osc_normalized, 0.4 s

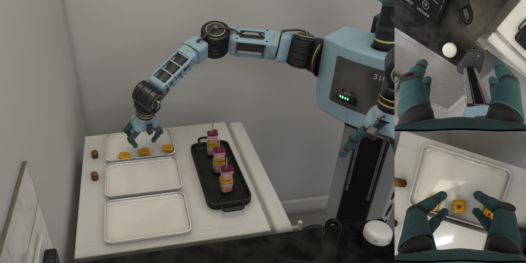R 497 -537 60, -13 -38 -91, -95 31 0, 46, tips 19 -31 131, 19 31 131, -19 32 131, -19 -32 131. L 399 163 284, 0 0 -100, 0 -100 0, 112, tips 19 66 131, 19 -66 131, -19 -66 131, -19 66 131. Base. Camera 1164 384 837, -59 -59 -56, -70 71 -1

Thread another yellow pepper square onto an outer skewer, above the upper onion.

[-0.001, -0.005, -0.042, 0.008, 0.001, -0.015, 0.17, 0.000, 0.000, 0.000, 0.000, 0.000, 0.000, 0.000, 0.000, 0.000, 0.000, 0.000, 0.000, 0.000, 0.000, 0.000, 0.000, 0.000, 0.000, -1.00, 0.000, 0.000, 0.000, 0.000, 0.000, 0.000, 0.000, 0.000, 0.000, 0.000, 0.000, 0.000, 0.000, 0.000, 0.000]
